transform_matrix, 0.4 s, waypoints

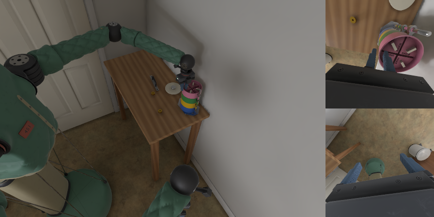R 761 -308 325, 0 0 -100, 0 -100 0, 110. L 884 388 221, 1 0 -100, 90 43 1, 20. Base. Camera 672 -508 1129, 5 63 -78, 100 -6 2
right matrix: 1.000 0.000 -0.002 0.761 0.000 -1.000 -0.001 -0.308 -0.002 0.001 -1.000 0.325; gripper: 0.110
left matrix: -0.427 0.904 0.011 0.884 0.904 0.427 0.003 0.388 -0.002 0.011 -1.000 0.221; gripper: 0.020
base: 0.000 0.000 0.000

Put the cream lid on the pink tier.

right matrix: 1.000 0.000 -0.002 0.760 0.000 -1.000 -0.001 -0.308 -0.002 0.001 -1.000 0.326
left matrix: -0.412 0.911 0.013 0.842 0.911 0.412 0.004 0.456 -0.002 0.013 -1.000 0.250; gripper: 0.058
